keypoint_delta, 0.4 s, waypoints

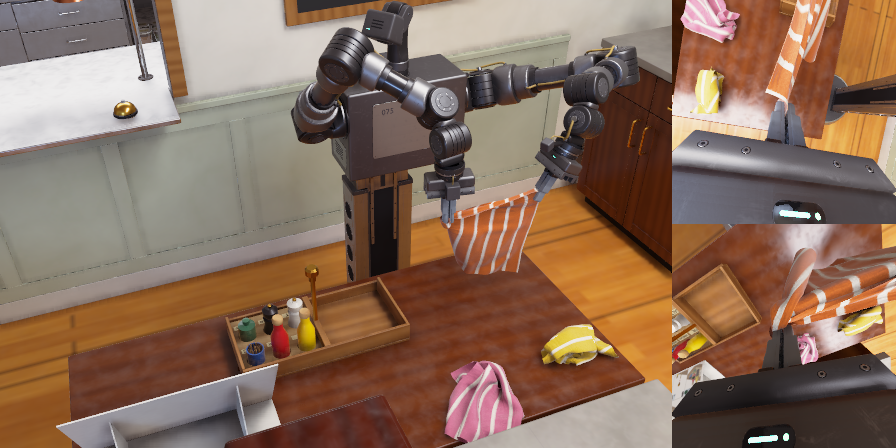R 227 955 1376, 2 100 0, 99 -2 10, 2. L 460 956 1457, -45 88 -15, -32 -1 95, 2. Base. Camera 1272, -3 57 82, 100 4 0

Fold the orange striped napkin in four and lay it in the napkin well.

R497501497490499498498500502 L505499501500501505503502496 B500500500
